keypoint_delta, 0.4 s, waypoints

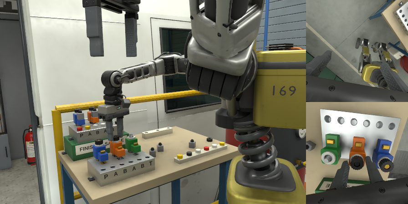R -145 269 848, 0 100 0, -61 0 -79, 37. L -66 -21 442, 0 100 0, 37 0 93, 110. Base. Camera 391, 0 17 99, 100 2 0

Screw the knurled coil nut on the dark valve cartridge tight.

R500500500460501494540501505 L500500500
